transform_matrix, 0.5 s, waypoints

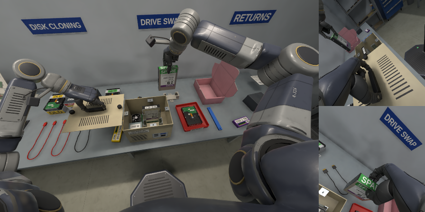R 577 -139 1141, 1 -1 -100, 100 -2 1, 20, tips 15 30 124, 24 65 125, 6 65 125, -10 42 56, -22 42 51. L 459 236 1042, 0 0 -100, 3 100 0, 44, tips 15 -7 124, 15 -86 126, 6 -45 63, -10 -43 56, -22 -42 51. Base. Head -10 52. Camera 110 -13 1454, 60 -11 -79, -17 -98 0
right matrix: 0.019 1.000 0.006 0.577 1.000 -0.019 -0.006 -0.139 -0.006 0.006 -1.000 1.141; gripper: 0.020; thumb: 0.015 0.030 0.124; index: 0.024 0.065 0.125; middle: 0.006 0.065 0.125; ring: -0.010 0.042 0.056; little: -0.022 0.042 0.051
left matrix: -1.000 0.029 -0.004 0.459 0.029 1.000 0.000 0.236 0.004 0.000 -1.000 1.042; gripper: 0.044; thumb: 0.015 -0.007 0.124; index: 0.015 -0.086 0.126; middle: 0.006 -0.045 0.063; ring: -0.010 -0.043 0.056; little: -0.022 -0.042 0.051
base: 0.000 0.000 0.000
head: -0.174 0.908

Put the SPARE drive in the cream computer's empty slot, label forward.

right matrix: 0.020 1.000 -0.002 0.478 1.000 -0.020 0.000 -0.070 0.000 -0.002 -1.000 1.140; gripper: 0.005; thumb: 0.018 0.057 0.114; index: 0.022 0.050 0.120; middle: 0.005 0.052 0.119; ring: -0.010 0.043 0.056; little: -0.021 0.041 0.052
left matrix: -1.000 0.026 -0.004 0.458 0.026 1.000 -0.005 0.236 0.004 -0.005 -1.000 1.044; gripper: 0.028; thumb: 0.014 -0.025 0.123; index: 0.016 -0.068 0.124; ring: -0.010 -0.044 0.055; little: -0.022 -0.041 0.051
head: -0.173 0.907
